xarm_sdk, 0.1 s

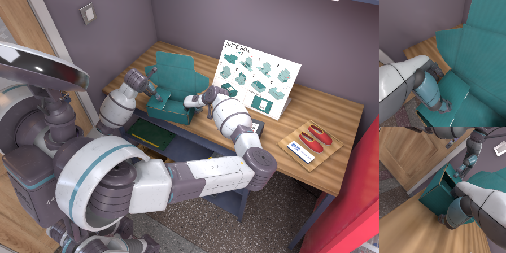R 691 43 883, 26 21 -94, -30 94 13, 4, tips 21 44 152, 29 68 152, 6 70 153. L 627 250 941, 33 -32 -89, -27 -93 23, 81, tips 21 -7 153, 30 -109 155, 6 -107 155. Base. Camera -82 -587 1953, 49 42 -77, 60 -80 -6
right.set_servo_cartesian([691.5, 43.2, 882.5, 172.0, 18.0, -164.9])
right.set_gripper_position(30)
right.move_thumb(21.1, 44.4, 152.0)
right.move_index(28.6, 68.2, 152.4)
right.move_middle(5.6, 69.6, 153.1)
left.set_servo_cartesian([627.3, 249.7, 941.0, 165.6, -23.0, -10.6])
left.set_gripper_position(578)
left.move_thumb(21.0, -6.9, 153.0)
left.move_index(29.8, -109.0, 154.8)
left.move_middle(5.7, -107.5, 154.7)
base.move(0.0, 0.0, 0.0)

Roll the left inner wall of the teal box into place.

right.set_servo_cartesian([691.9, 42.4, 869.7, 172.6, 17.7, -164.6])
right.set_gripper_position(0)
right.move_thumb(23.9, 67.5, 143.2)
right.move_index(29.2, 56.7, 148.1)
right.move_middle(6.2, 64.5, 150.9)
left.set_servo_cartesian([631.0, 246.5, 932.9, 173.1, -21.6, -11.4])
left.set_gripper_position(509)
left.move_thumb(21.0, -12.4, 153.1)
left.move_index(29.8, -104.2, 154.8)
left.move_middle(5.7, -102.7, 154.6)
base.move(-0.1, 0.0, 0.0)
